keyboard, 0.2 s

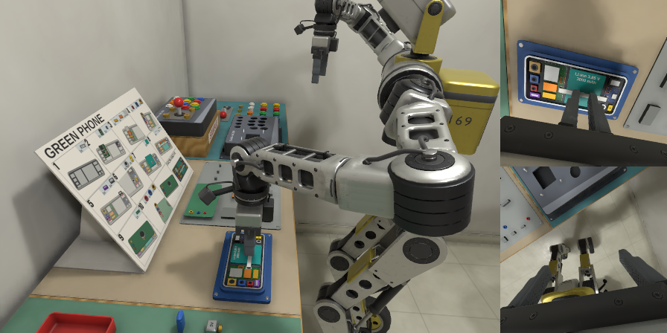R 226 225 1050, 0 100 0, 37 0 93, 110. L 7 462 514, 0 100 0, 8 0 100, 15. Base. Camera 496, 1 47 88, 100 -2 0

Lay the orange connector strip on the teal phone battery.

L> a2 r6 w18 z25
